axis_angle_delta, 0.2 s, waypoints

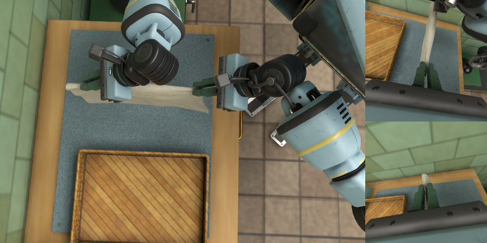R 623 -395 225, 62 -52 -59, -64 -77 1, 8. L 442 -209 225, 48 -52 -70, -73 -68 1, 8. Camera 605 -86 985, -11 -12 -99, -73 68 0

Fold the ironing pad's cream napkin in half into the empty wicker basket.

right position: 0.1 -0.1 -0.1; rotation: 0.53 -0.51 0.67 0.6; gripper: 0.8
left position: 0.0 0.0 0.0
